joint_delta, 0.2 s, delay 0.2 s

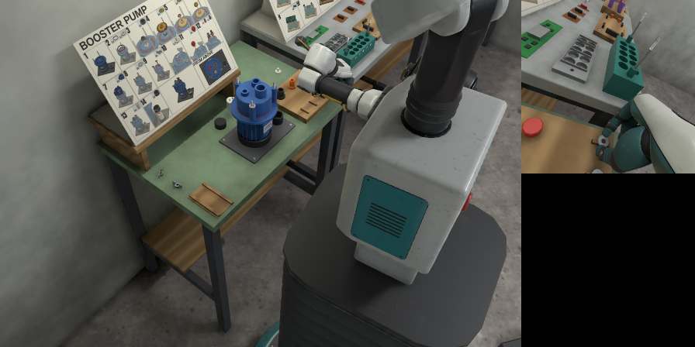R joints 15 33 57 -8 -74 106, 386 -638 824, 15 -9 -98, -34 -94 3, 5, tips 15 32 125, 16 60 126, 6 44 69, -10 41 61, -22 40 56. Torso joints 430. Base. Camera -74 542 1898, 33 -54 -77, -86 -52 0

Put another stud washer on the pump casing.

R457502688484387530495t501507498i501494498m500500500r500500499l501499501 B500500500
